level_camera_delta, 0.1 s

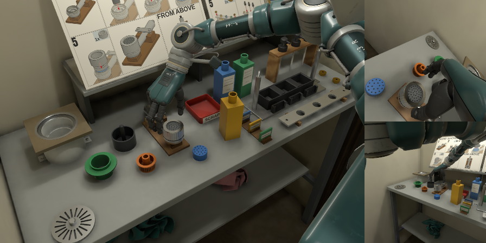R -53 579 676, -1 100 -2, -64 -2 -77, 79, tips 15 0 124, 24 94 126, 6 94 125, -10 40 66, -21 39 60. Camera 680, -2 66 76, 100 3 0

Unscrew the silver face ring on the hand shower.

R508509502500500500495t500506500i500499500m500498500r500500500l500500500
